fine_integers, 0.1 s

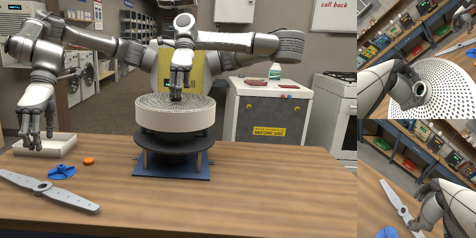R 751 -331 963, 0 0 -100, 100 0 0, 61, tips 12 12 134, 26 90 136, 7 89 136, -11 43 71. L 553 8 1055, 0 0 -100, -100 0 0, 36, tips 14 -23 134, 26 -75 136, 6 -74 135, -11 -44 65. Base. Camera 1382 57 1245, -95 -5 -31, -6 100 4
75083,-33082,96328,-22213,-22181,-33,6110,1224,1207,13426,2581,8954,13573,680,8919,13565,-1076,4305,7139,55300,755,105496,-22210,22216,31,3583,1403,-2285,13392,2647,-7550,13575,625,-7426,13478,-1080,-4361,6493,0,0,0

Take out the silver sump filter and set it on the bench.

75072,-33070,96327,-22213,-22181,-32,6126,1229,1148,13421,2590,8922,13573,676,8878,13565,-1074,4307,7113,55283,745,110019,-22216,22230,30,2129,1849,-6460,11790,2322,-5167,12779,580,-5467,12684,-1081,-4469,6190,-5,0,1
